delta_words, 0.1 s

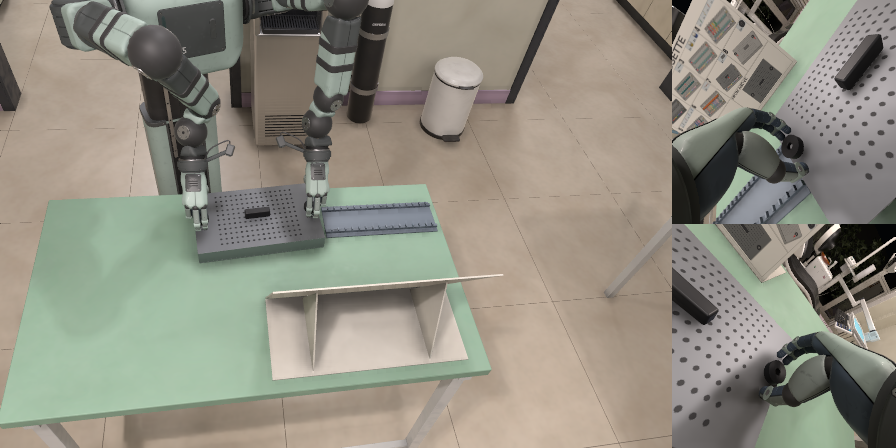R -210 988 819, 0 100 0, 13 0 -99, 44, tips 12 10 105, 20 68 106, 5 67 106, -8 34 55. L 42 990 881, 0 100 1, -14 -1 99, 45, tips 12 -11 104, 20 -68 105, 5 -68 105, -8 -34 55. Base. Camera 1048, 8 77 64, 99 -11 0

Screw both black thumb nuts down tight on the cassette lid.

R right 1 down 2 ccw 18 tipright 1 open 1t500500500i500500500m500500500r500500500 L near 1 ccw 18 close 1t500500500i500500500m500500500 B500500500
